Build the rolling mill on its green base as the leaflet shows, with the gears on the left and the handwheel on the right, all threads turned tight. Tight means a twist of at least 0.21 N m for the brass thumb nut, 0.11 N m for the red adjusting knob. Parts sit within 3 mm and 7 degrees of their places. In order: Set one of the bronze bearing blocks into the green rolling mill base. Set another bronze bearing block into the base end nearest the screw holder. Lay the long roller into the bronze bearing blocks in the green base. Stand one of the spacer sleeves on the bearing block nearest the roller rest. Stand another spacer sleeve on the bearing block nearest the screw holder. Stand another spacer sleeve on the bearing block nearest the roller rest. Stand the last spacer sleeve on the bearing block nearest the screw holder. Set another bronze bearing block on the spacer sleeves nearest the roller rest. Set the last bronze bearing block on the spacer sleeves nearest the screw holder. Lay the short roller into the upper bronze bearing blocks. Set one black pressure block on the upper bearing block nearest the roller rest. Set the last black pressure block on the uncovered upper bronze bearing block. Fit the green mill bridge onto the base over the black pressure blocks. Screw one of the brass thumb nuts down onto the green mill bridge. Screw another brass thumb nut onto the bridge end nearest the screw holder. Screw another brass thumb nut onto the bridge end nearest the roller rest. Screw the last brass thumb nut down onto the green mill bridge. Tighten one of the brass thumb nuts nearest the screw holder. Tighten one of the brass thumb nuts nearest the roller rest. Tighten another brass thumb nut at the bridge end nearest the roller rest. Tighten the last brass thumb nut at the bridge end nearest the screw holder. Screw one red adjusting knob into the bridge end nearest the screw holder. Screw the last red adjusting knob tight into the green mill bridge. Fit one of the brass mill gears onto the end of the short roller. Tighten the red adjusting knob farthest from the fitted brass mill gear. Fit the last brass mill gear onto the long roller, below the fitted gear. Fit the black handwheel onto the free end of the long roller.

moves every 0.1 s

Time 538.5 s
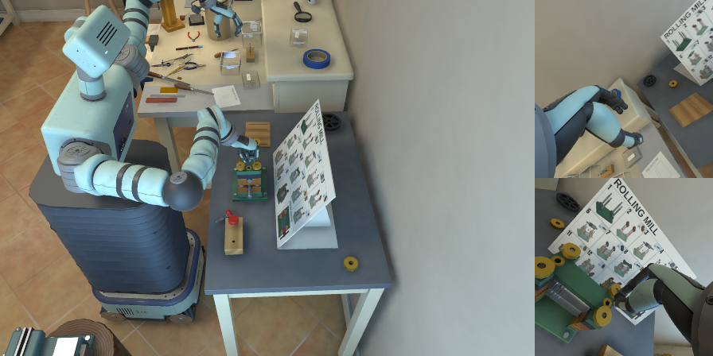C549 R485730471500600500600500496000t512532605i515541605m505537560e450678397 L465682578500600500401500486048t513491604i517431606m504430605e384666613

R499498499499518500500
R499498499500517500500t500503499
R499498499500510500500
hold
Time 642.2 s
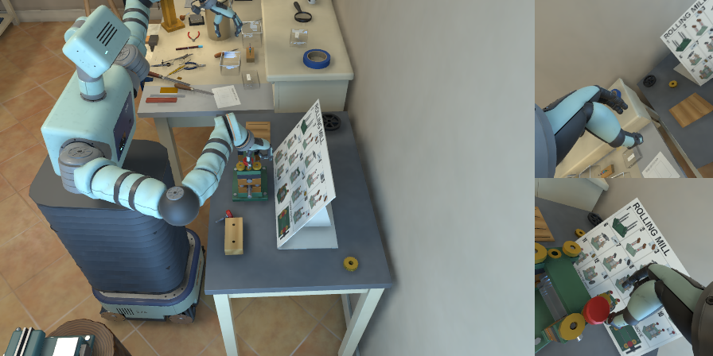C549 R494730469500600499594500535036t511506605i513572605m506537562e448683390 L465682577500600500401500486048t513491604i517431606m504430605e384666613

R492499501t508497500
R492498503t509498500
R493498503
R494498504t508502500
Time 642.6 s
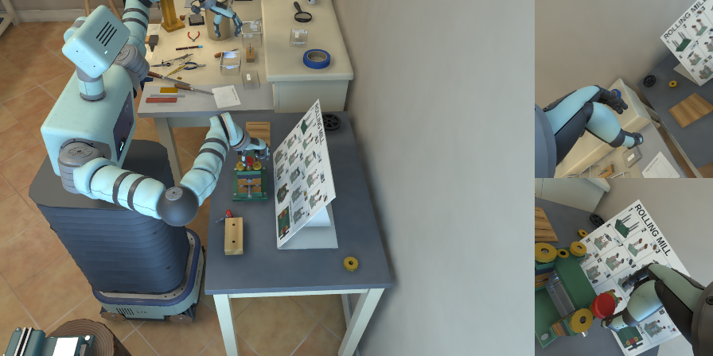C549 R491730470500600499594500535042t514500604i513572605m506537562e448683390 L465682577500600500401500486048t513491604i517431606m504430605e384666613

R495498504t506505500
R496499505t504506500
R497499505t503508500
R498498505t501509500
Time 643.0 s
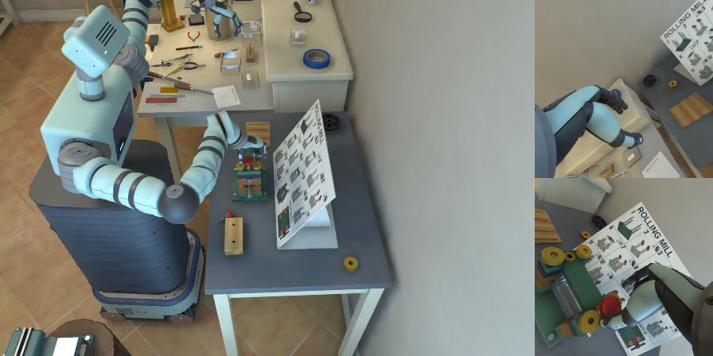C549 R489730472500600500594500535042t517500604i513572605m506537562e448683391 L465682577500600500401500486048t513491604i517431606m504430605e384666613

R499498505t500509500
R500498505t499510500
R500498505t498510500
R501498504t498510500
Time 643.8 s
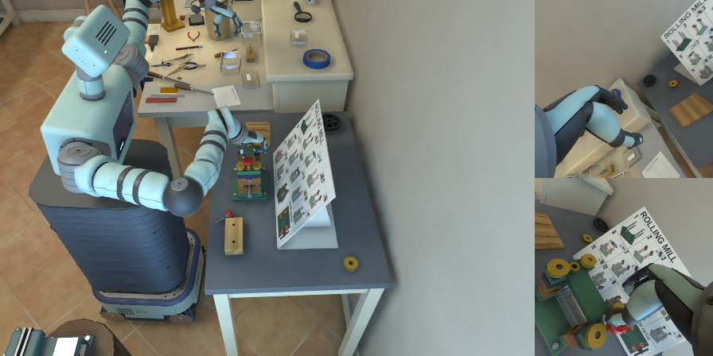C549 R489730477500600499594500535034t517508604i513572605m506537562e451682396 L465682578500600500401500486048t513491604i517431606m504430605e384666613

R505499501t493506500
R505499500t492504500
R505498499t492501500
R506498498t492500500
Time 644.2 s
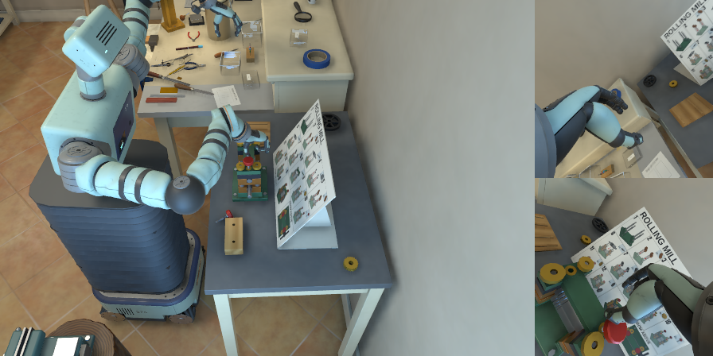C549 R492730478500600500594500534030t516512605i513572605m506537562e451683397 L465682578500600500401500486048t513491604i517431606m504430605e384666613

R506498498t492498500
R506499496t491497499
R505499495t491497499
R504499495t492495499
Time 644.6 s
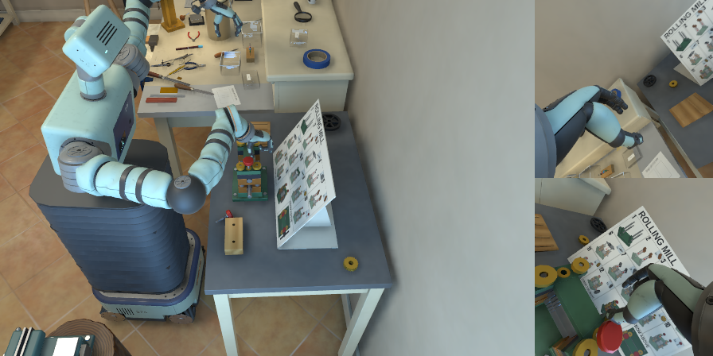C549 R494730478500600500594500534030t513512605i513572605m506537562e451683398 L465682578500600500401500486048t513491604i517431606m504430605e384666613

R504498494t493493499
R503498493t495492499
R502499493t497491500
R502499493t498490500
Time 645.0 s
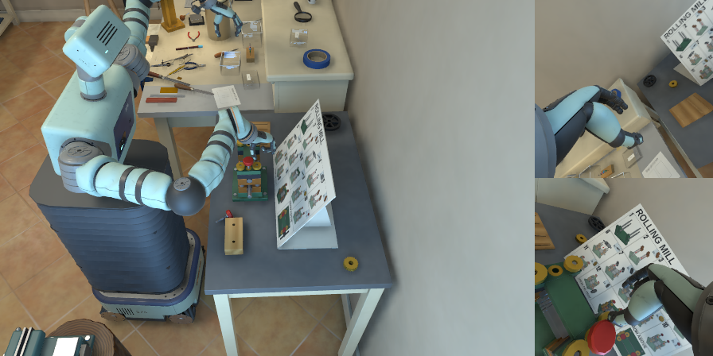C549 R496730476500600500594500534031t509511604i513572605m506537562e451684397 L465682578500600500401500486048t513491604i517431606m504430605e384666613

R501499493t499490500
R499499493t500490499
R498498493t502490499
R498498493t502489499
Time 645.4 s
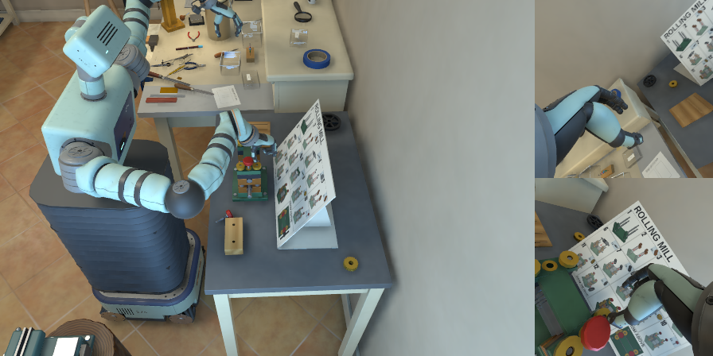C549 R497730474500600500594500535033t509509604i513572605m506537562e450684395 L465682578500600500401500486048t513491604i517431606m504430605e384666613

R497498493t502489499
R495499493t502489499
R494499493
R494499494t505491500
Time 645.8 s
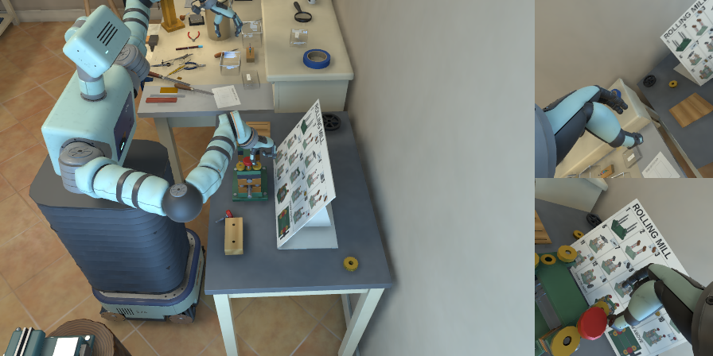C549 R497730471500600499594500535036t509506604i513572605m506537562e449684392 L465682577500600500401500486048t513491604i517431606m504430605e384666613

R493499496t506492500
R494498497t506497500
R494498497t507499500
R493498498t507499500
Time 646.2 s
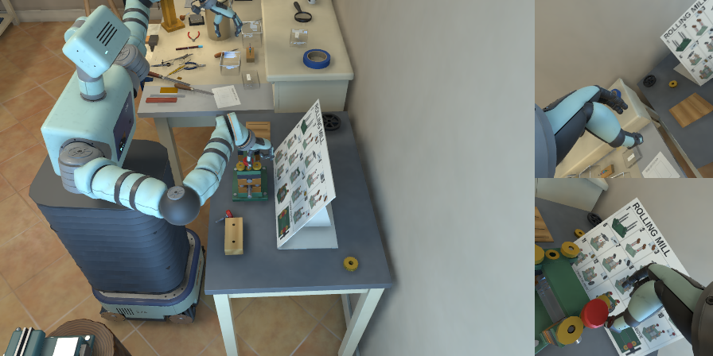C549 R495730470500600499594500535040t510502604i513572605m506537562e448684391 L465682577500600500401500486048t513491604i517431606m504430605e384666613

R492498499t507501500
R493498500t507502500
R493498502t507503500
R493498503t507503500
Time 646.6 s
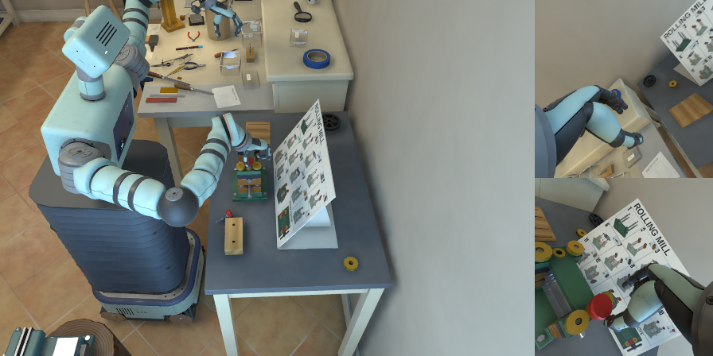C549 R492730469500600499594500535038t511504604i513572605m506537562e448683390 L465682577500600500401500486048t513491604i517431606m504430605e384666613

R493498504t508503500
R499498500500500500500
R500498499t510502500
Rt508503500
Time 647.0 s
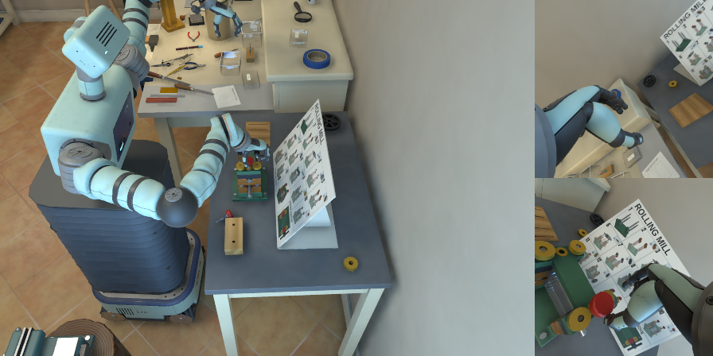C549 R491730469500600499593500536037t512505604i513572605m506537562e448683389 L465682577500600500401500486048t513491604i517431606m504430605e384666613

hold
Rt507504501
hold
R498498501t505505501i500499500
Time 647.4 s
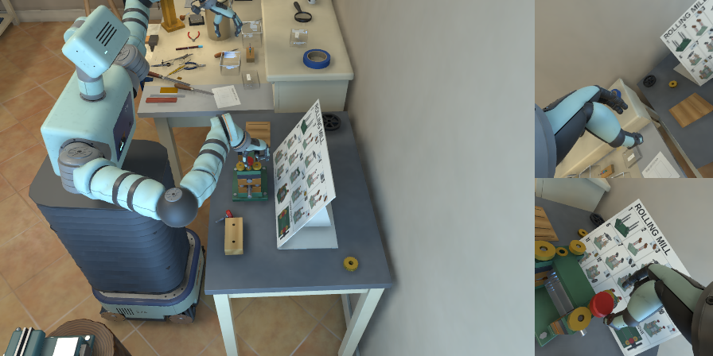C549 R491730469500600499593500536037t512505604i513572605m506537562e448683389 L465682577500600500401500486048t513491604i517431606m504430605e384666613

R496498498t502502501i500495500
R494498494t501501500
R490498496t500501500i500499500
R485498502500501500500t499506500i500497500m500500499
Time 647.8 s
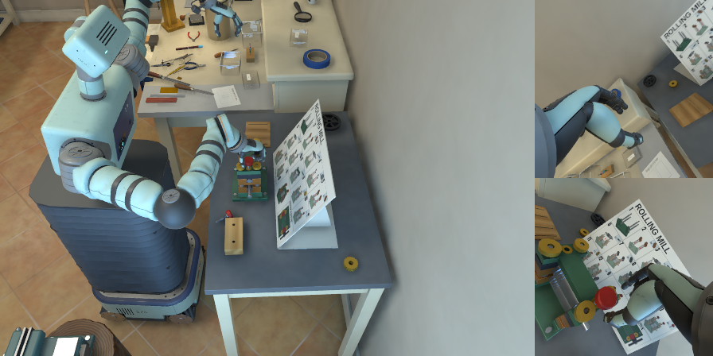C549 R488730468500600499594500535033t513507604i513568605m506537562e447683387 L465682578500600500401500486048t513491604i517431606m504430605e384666613

R487498505t500511499i501492499m500500497
R492499505t500503500i500498500m499500500
R494500505501500500500t500501500
R494500505t500498500m500500502
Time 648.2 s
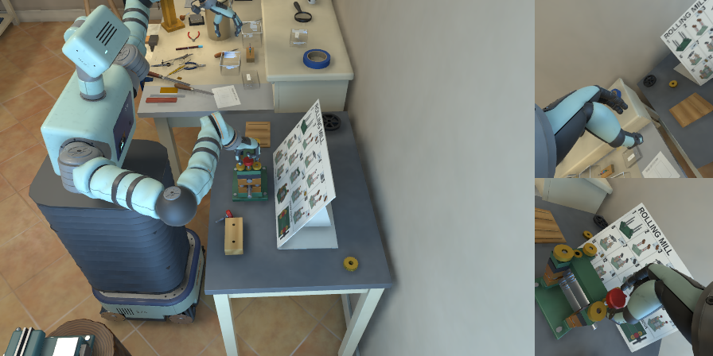C549 R485730471500600500594500535026t513513604i513565605m505537562e447682389 L465682578500600500401500486048t513491604i517431606m504430605e384666613

R496499503t500499500
Ri500501500
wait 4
R498499499
hold
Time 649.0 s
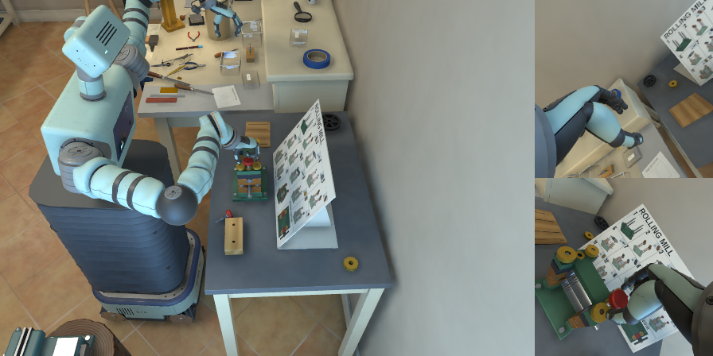C549 R484730472500600500594500535027t513512604i513567605m505537563e448682389 L465682578500600500401500486048t513491604i517431606m504430605e384666613

hold
Rt500502500i500498500
R499498499t500505500i500495500
Ri500495500
Rt500504500i500495500
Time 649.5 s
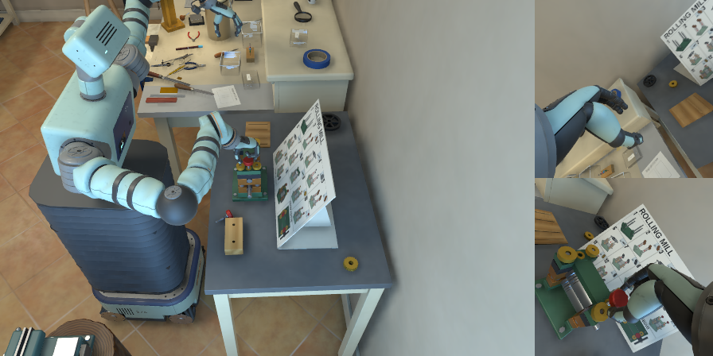C549 R484730472500600500594500535021t513516604i513562605m505537563e448682389 L465682578500600500401500486048t513491604i517431606m504430605e384666613

Rt500504500i500495500
Rt500504500i500499500
Rt500504500
Rt500506499i501492498m500500499
Rt501514496i502482495m500500497
Rt502522493i503474492
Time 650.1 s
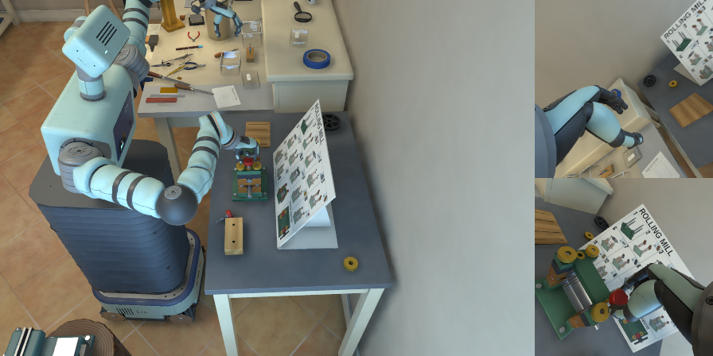C549 R484730472500600500594500535016t513520604i513560605m505537561e448682389 L465682578500600500401500486048t513491604i517431606m504430605e384666613

Rt502522493i503475492m500500497
Rt502523493m500500497
hold
Rm500500497
hold
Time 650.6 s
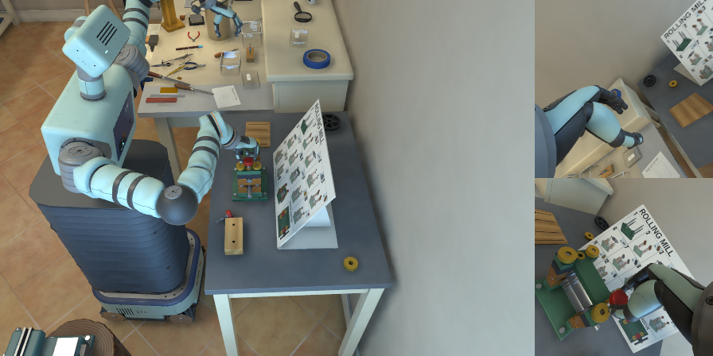C549 R484730472500600500594500535016t513520604i512559605m506537556e448682389 L465682578500600500401500486048t513491604i517431606m504430605e384666613

R498498498500501500500
R499498498500507500500m500500498
R499498497500514500500
R499498497500517500500
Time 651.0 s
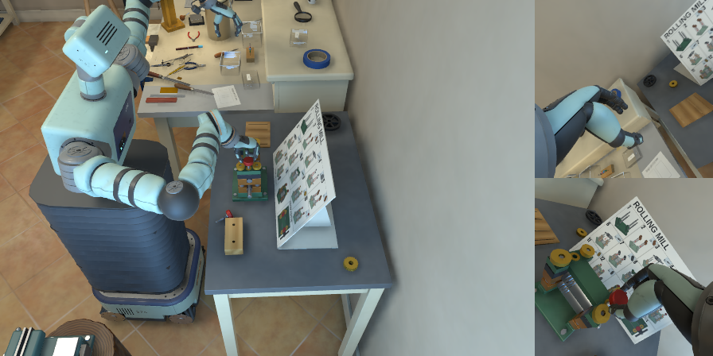C549 R484730472500600500598500522015t513520604i512559605m506537554e448680391 L465682578500600500401500486048t513491604i517431606m504430605e384666613

R499499497500518500500t501522493m500501498
R499498497500519500500
R499498497500519500500
R499499497500519500500
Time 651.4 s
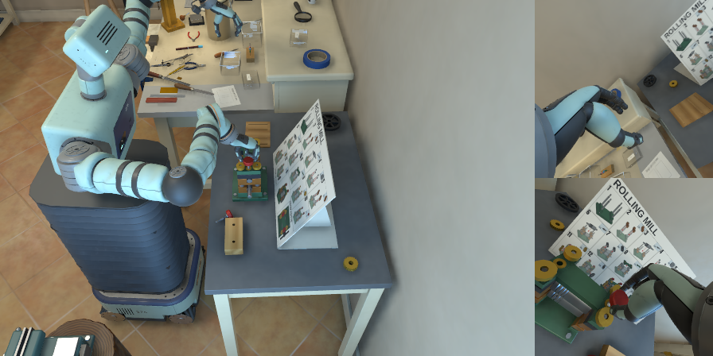C549 R484730472500600501600500495016t510520604i513559605m506538553e450676398 L465682578500600500401500486048t513491604i517431606m504430605e384666613

R498499497500519500500t504522493
R498498496499519500500
R498498496499518500500
R498498496500513500500t506522493
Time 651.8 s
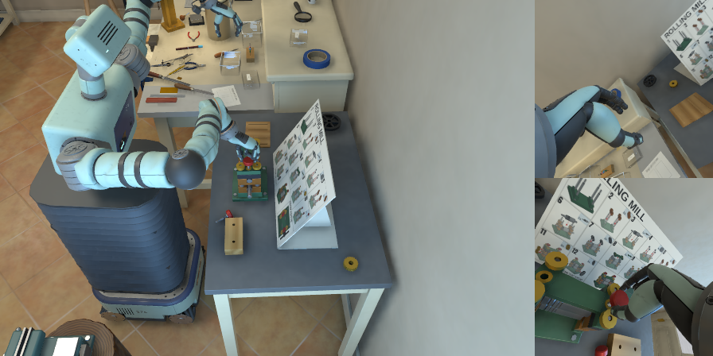C549 R484730472500600500595500469016t509521604i514559605m506538553e452670405 L465682578500600500401500486048t513491604i517431606m504430605e384666613

hold
Rt508523493
hold
R498498498500500500500
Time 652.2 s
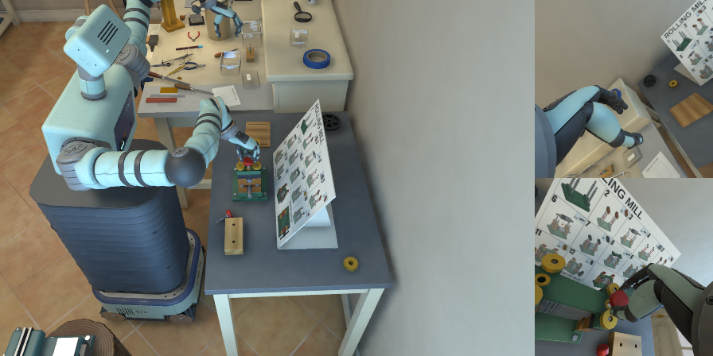C549 R485730472500600501595500468016t509520604i514559605m506538553e452669406 L465682578500600500401500486048t513491604i517431606m504430605e384666613

Rt509523492
hold
hold
R498498499500500500500
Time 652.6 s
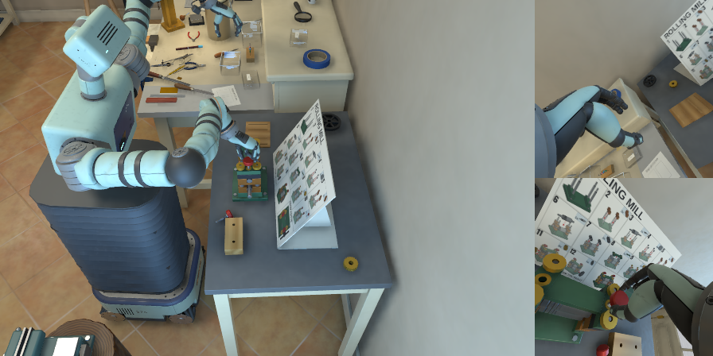C549 R485730472500600501595500468016t511520604i514559605m506538553e452670406 L465682578500600500401500486048t513491604i517431606m504430605e384666613

hold
hold
hold
hold
R498498499500500500500
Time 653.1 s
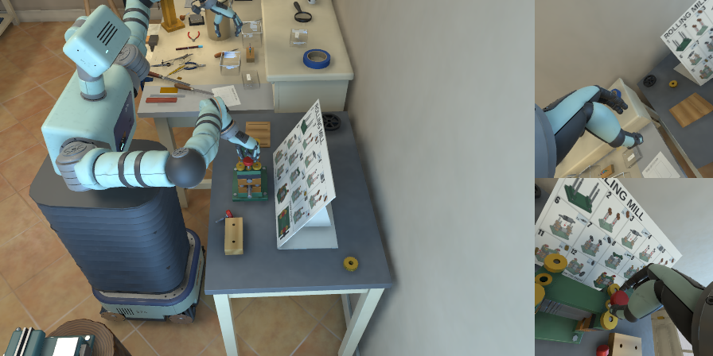C549 R485730473500600501595500469015t512521604i513559605m506538553e452670406 L465682578500600500401500486048t513491604i517431606m504430605e384666613

Rt508523493
Rt503520493
Rt499517494
Rt498516495i503478492
Rt499508498i501489497
Rt501500500i501500500
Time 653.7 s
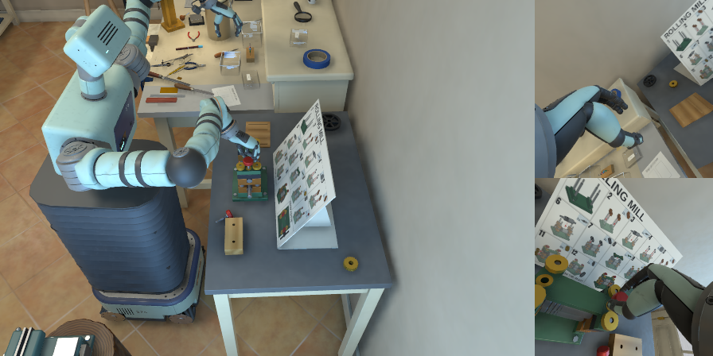C549 R485730473500600501595500469011t519524603i512558605m506538553e452670407 L465682578500600500401500486048t513491604i517431606m504430605e384666613

Rt500499500i500501500
Rt500499500i500501500
Rt499498500i500501500
Rt499497500i500501500
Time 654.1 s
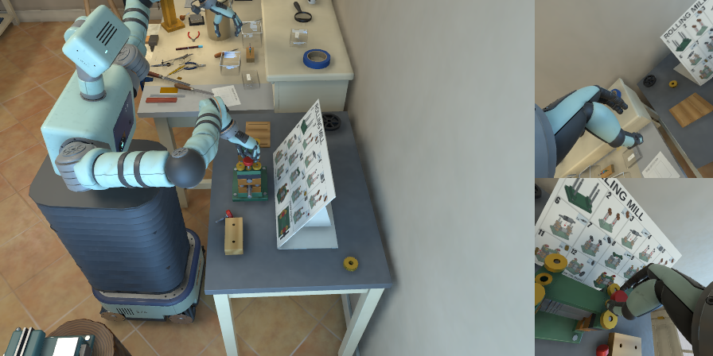C549 R484730472500600501595500469016t520522604i513562606m506538553e452670406 L465682577500600500401500486048t513491604i517431606m504430605e384666613

R499499499t496489501i500506500m500499504
Rt495490501i500507500m500500505
Rt495493501i500505500m500500505
Ri500500499m500500505
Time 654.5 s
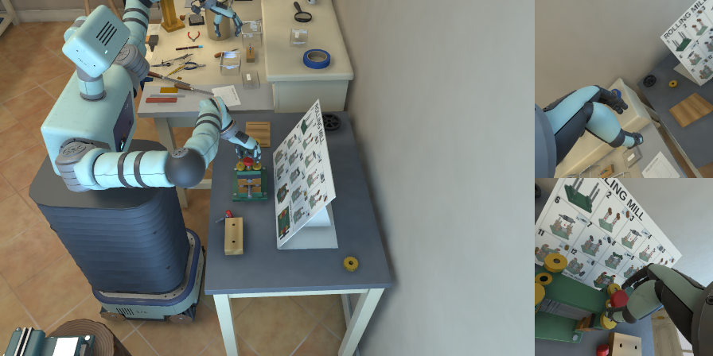C549 R484730472500600501595500469028t515513605i513568606m506538558e452670407 L465682578500600500401500486048t513491604i517431606m504430605e384666613

Rt498499500i500498500m500499504
Rm500499504
Rt499500500
hold
hold
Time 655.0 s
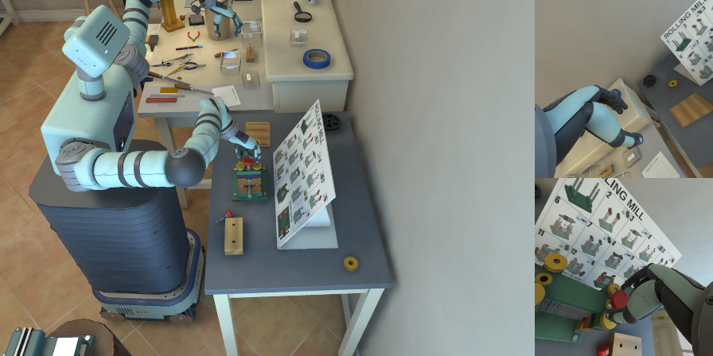C549 R484730472500600501595500469027t513512605i513566606m506536562e452670407 L465682578500600500401500486048t513491604i517431606m504430605e384666613

R498492494500501500500t499494500i500506500
R496481487501500501500t500489500i500512500
R493492476502495502500t500486500i500514500
R490518462504490503500
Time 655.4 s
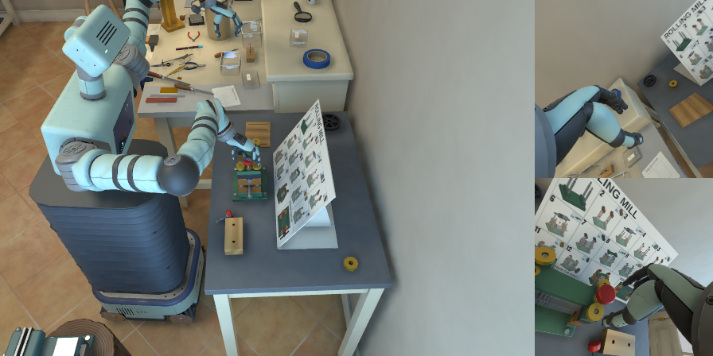C549 R483727467498600502596502472042t513502605i512577606m506536562e449668399 L465682578500600500401500486048t513491604i517431606m504430605e384666613

R489535454504488502500
R488539452503488500500
R487539454500489498500
R486538456498491497500
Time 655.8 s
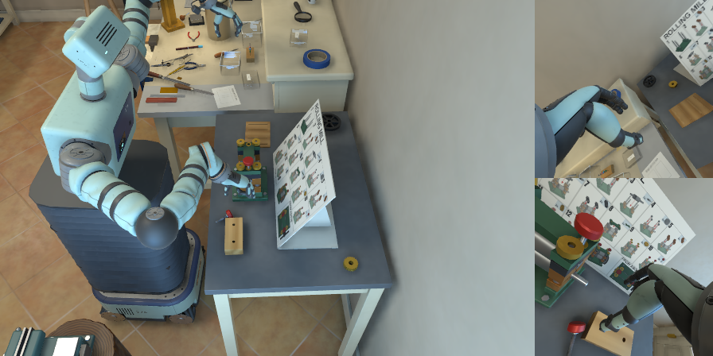C549 R478746444498600505600502491050t513497605i512582606m506536562e438683375 L465682577500600500401500486048t513491604i517431606m504430605e384666613

R486535460497492497500
R487531465497493498500
R490526472497495499500
R493522479497497500500
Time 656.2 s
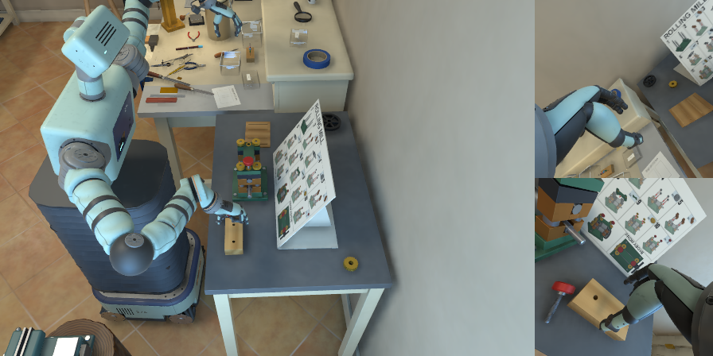C549 R473759430500600500600500501050t513497605i512582606m506536562e426691363 L465682577500600500401500486048t513491604i517431606m504430605e384666613

R495516487498498500500
R497509494
R499504498
hold
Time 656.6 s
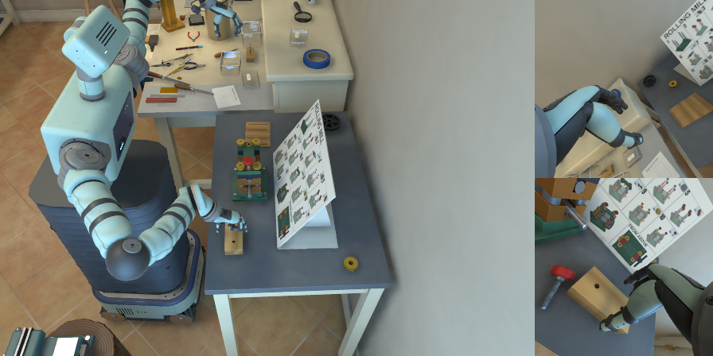C549 R472764427500600499600500502050t513497605i512582606m506536562e423693361 L465682577500600500401500486048t513491604i517431606m504430605e384666613

hold
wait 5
R500508502500498500500
R500517503
R500515502
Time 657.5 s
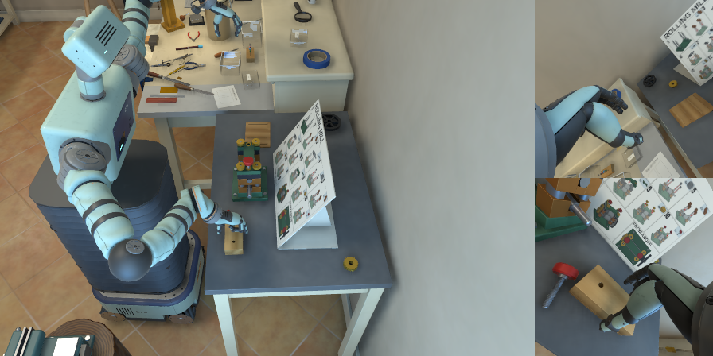C549 R472767428500600499600500504050t513497605i512582606m506536562e424696362 L465682577500600500401500486048t513491604i517431606m504430605e384666613

R500509500500499500500
R498504500
hold
hold
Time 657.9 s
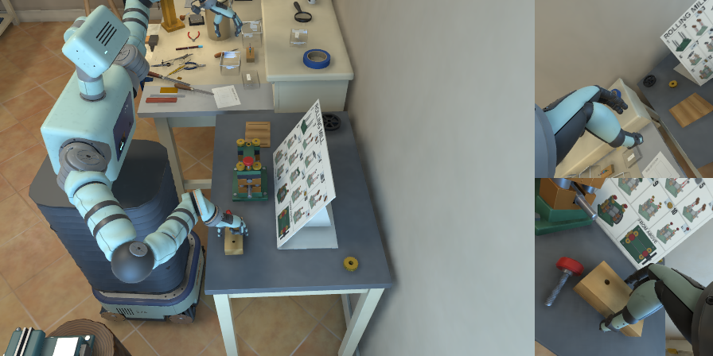C549 R472771428500600499600500505050t513497605i512582606m506536562e424698362 L465682577500600500401500486048t513491604i517431606m504430605e384666613

hold
Rt500502500i500498500
Rt500504500i500496500
hold
Rt500503500i500497500
Rt500503500i500497500
Rt500503500i500497500
Rt500503500i500497500
Rt500503500i500497500
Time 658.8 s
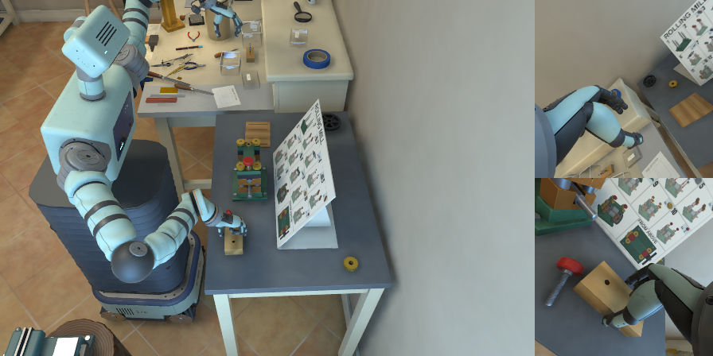C549 R472771428500600499600500505039t513504605i513574606m506536562e424698362 L465682577500600500401500486048t513491604i517431606m504430605e384666613

Ri500497500
Rt499503500i500496500
Rt500503500i500502500
hold
Rt500503500i500495500m500500499
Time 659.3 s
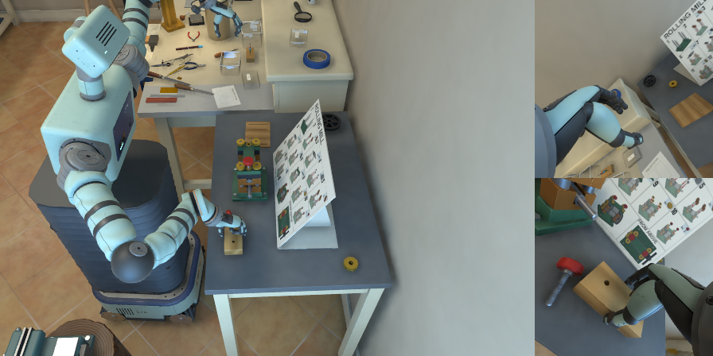C549 R472771428500600499600500505037t513506605i513574606m506536562e424698362 L465682577500600500401500486048t513491604i517431606m504430605e384666613

Rt500509500i501487500m500500498
Rt501515499i502482499m500500497
Ri501485499m500500497
Rt501517498i501485498m500500497
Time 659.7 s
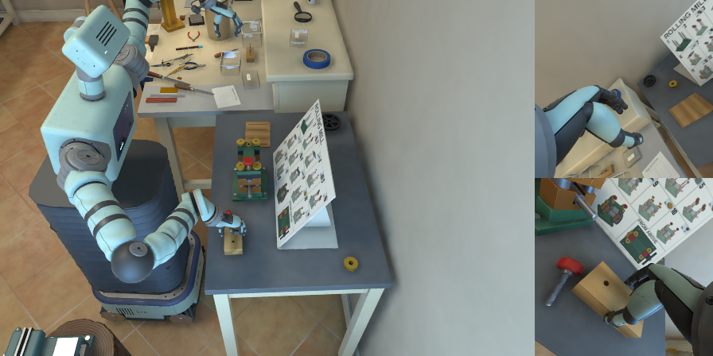C549 R472771428500600499600500505034t513507605i513571606m506536560e424698362 L465682577500600500401500486048t513491604i517431606m504430605e384666613

Rm500500497
hold
R500499499i501484498m500500497
R500498493
R500498486501501500500
